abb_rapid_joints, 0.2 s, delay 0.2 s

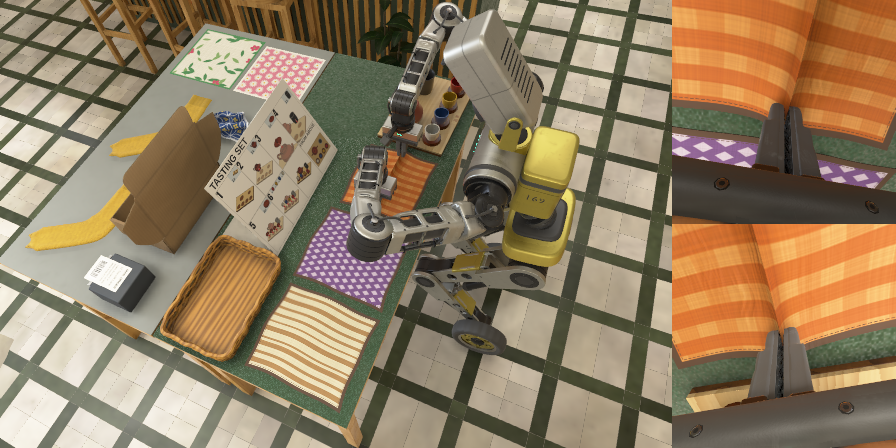R joints 110 24 -105 118 104 -76 1, 336 -48 28, 0 0 -100, 100 -3 0, 3. L joints 120 45 -117 126 104 -74 -17, 342 158 28, 0 0 -100, -100 3 0, 3. Torso joints 237. Base. Camera 34 868 1186, 29 -44 -85, -91 -40 -10
T_ROB_R: MoveAbsJ [110.4,24.5,-105.3,118.0,103.7,-75.9,0.9], vmax, fine, tool0;
T_ROB_R: g_MoveTo 2.5;
T_ROB_L: MoveAbsJ [119.5,45.0,-117.3,126.4,103.6,-74.1,-17.2], vmax, fine, tool0;
T_ROB_L: g_MoveTo 2.6;
Set_torso [237.0];
Set_base [0.0,0.0,0.0];

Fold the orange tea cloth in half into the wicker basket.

T_ROB_R: MoveAbsJ [114.6,25.0,-102.7,116.8,109.3,-78.9,-1.0], vmax, fine, tool0;
T_ROB_R: g_MoveTo 0.0;
T_ROB_L: MoveAbsJ [124.0,45.3,-115.0,125.2,109.4,-77.7,-19.3], vmax, fine, tool0;
T_ROB_L: g_MoveTo 2.4;
Set_torso [236.0];
Set_base [-0.2,0.0,0.0];
